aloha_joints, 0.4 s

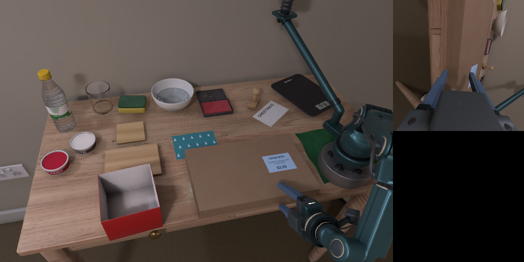R joints -40 59 79 -29 91 67, 260 22 52, -20 -80 -57, -14 -55 82, 50. Camera 641 259 676, -32 -62 -71, -90 44 2
[-0.690, 1.036, 1.383, -0.511, 1.580, 1.168, 0.63]

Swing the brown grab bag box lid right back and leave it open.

[-0.660, 0.994, 1.495, -0.535, 1.505, 1.187, 0.63]
